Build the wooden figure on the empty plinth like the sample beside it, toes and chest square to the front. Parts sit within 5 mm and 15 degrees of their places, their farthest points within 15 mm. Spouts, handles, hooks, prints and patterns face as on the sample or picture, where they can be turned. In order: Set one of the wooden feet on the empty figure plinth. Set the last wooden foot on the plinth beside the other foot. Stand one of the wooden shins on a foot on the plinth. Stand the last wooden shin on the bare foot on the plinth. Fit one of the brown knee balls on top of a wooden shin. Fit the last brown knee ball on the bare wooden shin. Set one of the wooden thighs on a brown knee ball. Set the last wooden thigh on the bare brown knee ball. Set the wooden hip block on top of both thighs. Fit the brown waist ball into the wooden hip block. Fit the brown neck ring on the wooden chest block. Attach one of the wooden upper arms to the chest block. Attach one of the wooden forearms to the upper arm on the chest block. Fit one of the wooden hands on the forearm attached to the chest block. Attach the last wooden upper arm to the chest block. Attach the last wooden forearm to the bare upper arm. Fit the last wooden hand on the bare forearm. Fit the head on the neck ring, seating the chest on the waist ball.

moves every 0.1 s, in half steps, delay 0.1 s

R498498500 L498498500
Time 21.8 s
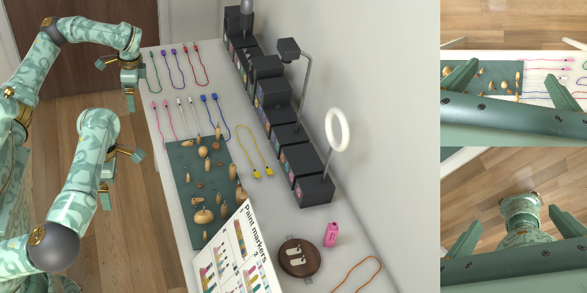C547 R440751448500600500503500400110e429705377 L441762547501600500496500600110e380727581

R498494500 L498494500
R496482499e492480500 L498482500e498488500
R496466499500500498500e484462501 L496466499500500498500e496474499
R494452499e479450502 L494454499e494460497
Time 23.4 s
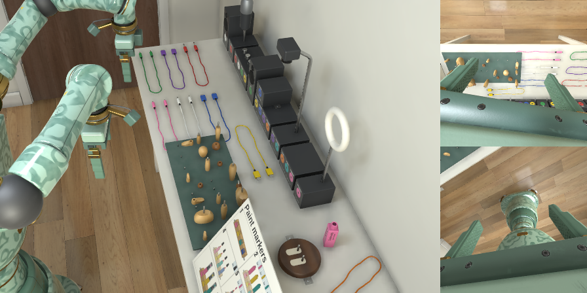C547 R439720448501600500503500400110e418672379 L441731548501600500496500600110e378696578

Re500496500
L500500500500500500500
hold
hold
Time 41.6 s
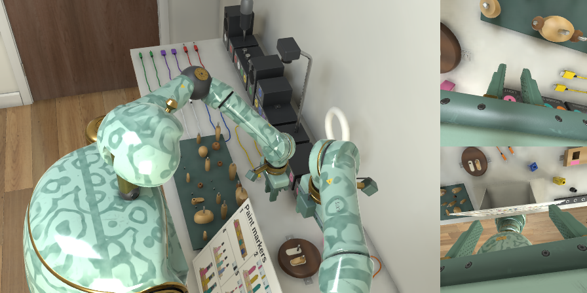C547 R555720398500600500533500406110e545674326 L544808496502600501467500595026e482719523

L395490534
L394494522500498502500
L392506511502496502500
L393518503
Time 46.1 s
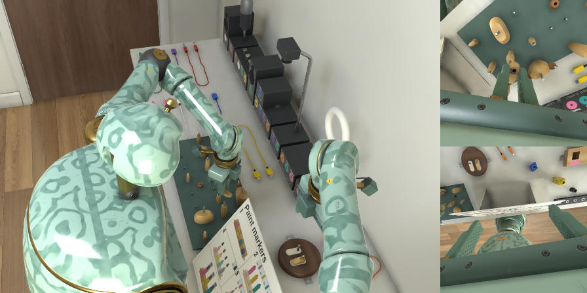C547 R555720398500600500533500406110e545674326 L514796486500600500556499583015e464717531

L530482481500538500500
L531482480500538498500
L530482481500538498500
L530482481500536500500
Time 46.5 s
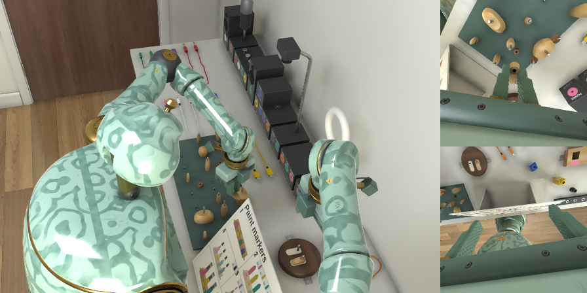C547 R555720398500600500533500406110e545674326 L520792482501600501578499563015e471716529

L530482481500536500500
L530482481500538500500
L532482482500538500500
L530482481500538500500
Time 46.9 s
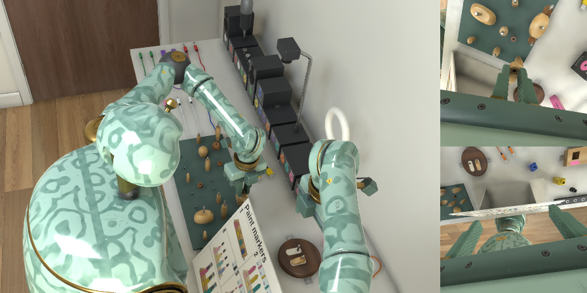C547 R555720398500600500533500406110e545674326 L527789478500600501592499539015e477715525

L530482481500538498500
L530480481500538498500
L530482481500538500500
L532484482500538500500e528492483
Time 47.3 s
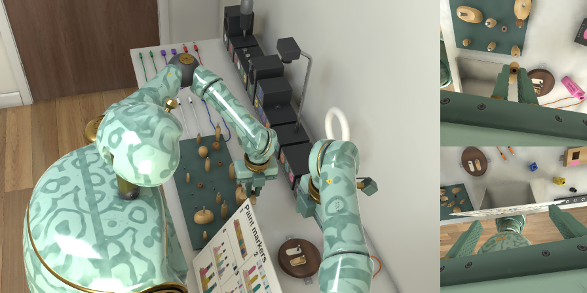C547 R555720398500600500533500406110e545674326 L534785474501600501599499511015e483715522

L531488480500538500500
L531496480500538500500
L530504481500538500500
L530514481500538498500
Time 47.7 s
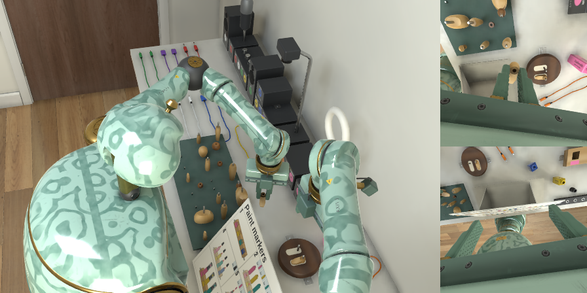C547 R555720398500600500533500406110e545674326 L541783470500600501598500482015e490715517

L530522481500538498500
L530526481500538500500
L530528481500536500500
L530528481498536498500
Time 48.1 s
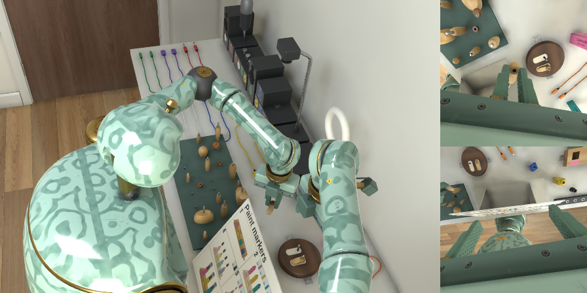C547 R555720398500600500533500406110e545674326 L548788466500600501589500455015e496721512

L530528481498538498500
L530528481500538500500
L531528480500538500500
L531526480500538498500
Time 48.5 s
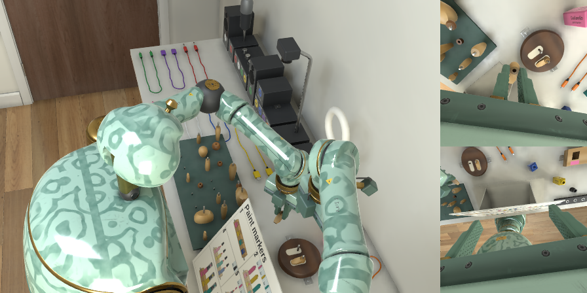C547 R555720398500600500533500406110e545674326 L555794462500600500573500432015e500727506

L530528481500538498500
L530528481500538498500
L530526481500538498500
L528526481500536500500
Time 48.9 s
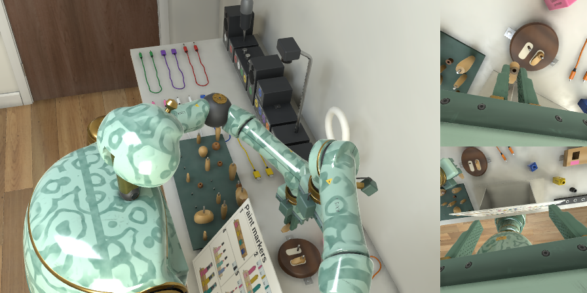C547 R555720398500600500533500406110e545674326 L561801458500600501550500414015e505733499

L528526483500534500500
L521528488500526498500
L514532491500518498500
L507530495500510498500
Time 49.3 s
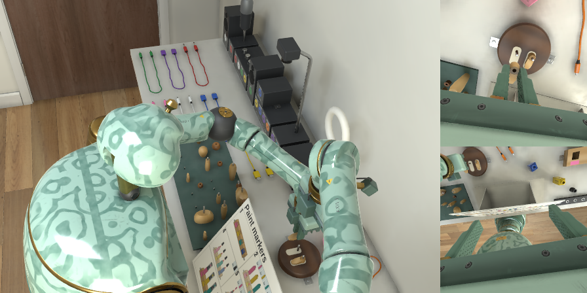C547 R555720398500600500533500406110e545674326 L567807455500600501530501405015e507738492

L503526496
L500514500
hold
hold
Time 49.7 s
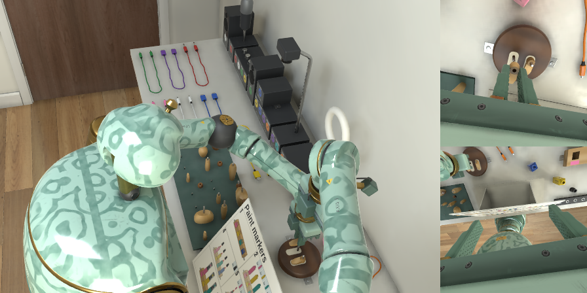C547 R555720398500600500533500406110e545674326 L567812455501600501527501404015e507740491

hold
hold
L500510500
L500520502
L498522500498500500500
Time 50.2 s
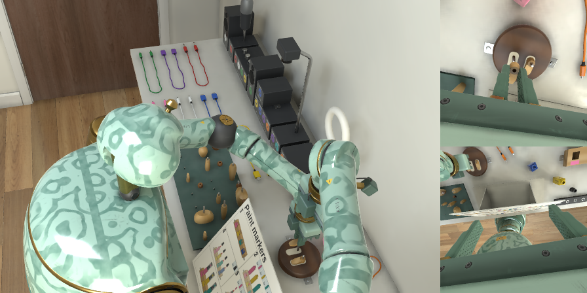C547 R555720398500600500533500406110e545674326 L567813455501600501527501404015e507742490

L498518500
L498524500
L500532500
L500530500
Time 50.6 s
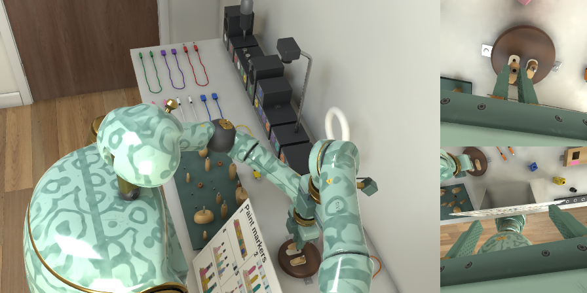C547 R555720398500600500533500406110e545674326 L567819455501600500527500404015e506745489

L498522500e502506490
L498512500
hold
hold
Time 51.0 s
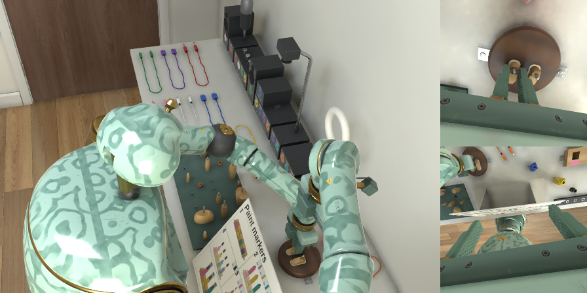C547 R555720398500600500533500406110e545674326 L567823455501600500527500404015e506746488

hold
L498498500500500500511
hold
L500498500
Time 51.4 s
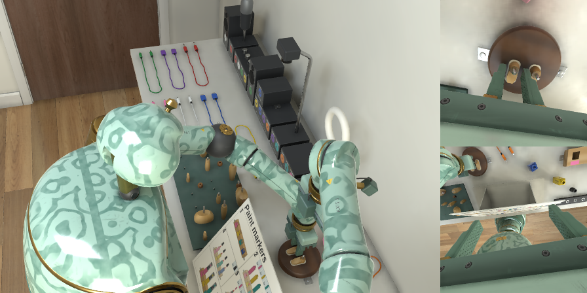C547 R555720398500600500533500406110e545674326 L567823455501600500527500404026e506746488

hold
L500494498
L498482500
L493464505500498500500
L484444511500494500500
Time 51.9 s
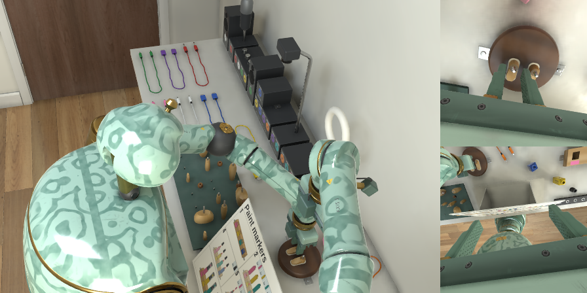C547 R555721398500600500533500406110e545674326 L567819455501600500528500404026e506744490

L466432520500486500504
L443430532500476500500
L427432539500470502500
L424430544500470502500
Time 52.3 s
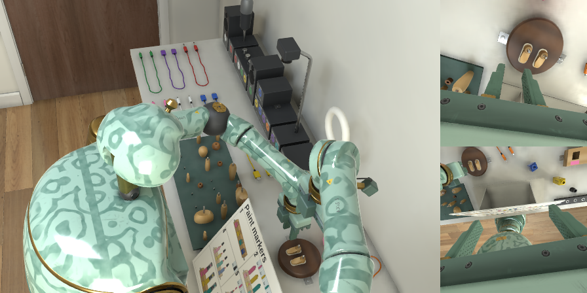C547 R555721398500600500533500406110e545674326 L556804461502600500542500409030e500735505

L424430542500470502500
L424430542499468504500
L422434544501468504500
L418440545502466502500
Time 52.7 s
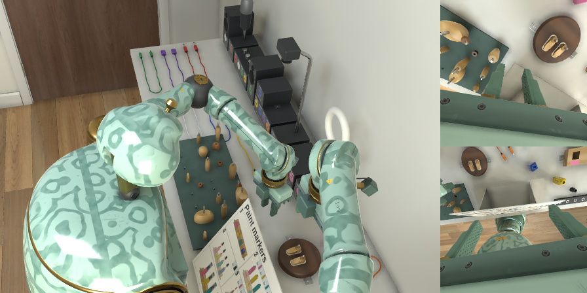C547 R555721398500600500533500406110e545674326 L540790470502600501562499421030e487724519

L415458547500464502500
L413482548500464502500
L418518545500466502500
L429552539500470502500
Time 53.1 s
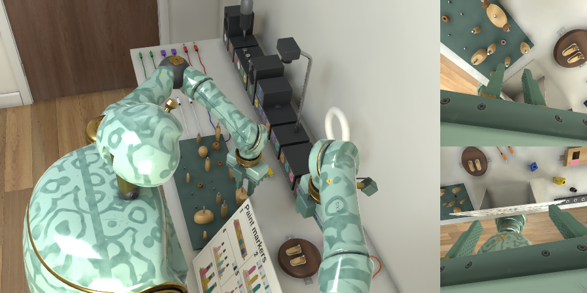C547 R555720398500600500533500406110e545674326 L522786480502600501580499440030e470720529

L445572530500478502500
L461574521500484502500e466530508
L475562511500490502500e483522503
L489544504e496516499
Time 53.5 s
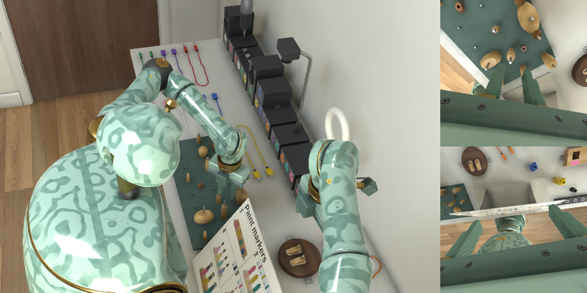C547 R555720398500600500533500406110e545674326 L514801485501600500587500451030e462726531

L496524501
L498508500
hold
hold
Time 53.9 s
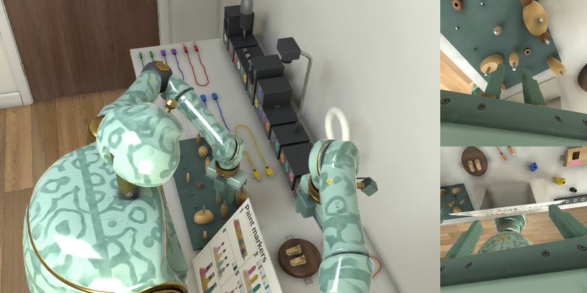C547 R555720398500600500533500406110e545674326 L513804485500600500587500451030e462728531

L500508498
L500522498
L498540498
L498552500
L500552500
